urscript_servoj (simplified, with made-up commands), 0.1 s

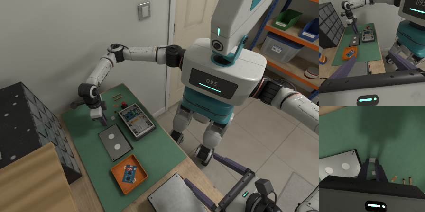R joints 84 70 -82 91 -93 93 -114, 460 -437 901, -1 -1 -100, -70 -71 1, 23. L joints 117 39 -120 71 -11 84 -91, 481 115 1099, -29 -76 -58, -94 35 0, 128. Torso joints 334. Base. Camera 680 64 1648, -51 -32 -80, -53 85 0
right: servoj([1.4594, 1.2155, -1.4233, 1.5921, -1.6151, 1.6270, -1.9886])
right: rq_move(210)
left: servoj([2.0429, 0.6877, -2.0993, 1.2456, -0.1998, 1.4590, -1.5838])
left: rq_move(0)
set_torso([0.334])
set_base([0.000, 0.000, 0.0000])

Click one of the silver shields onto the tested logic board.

right: servoj([1.4678, 1.2150, -1.4184, 1.5941, -1.6122, 1.6400, -1.9988])
right: rq_move(255)
set_base([0.000, 0.000, -0.0003])
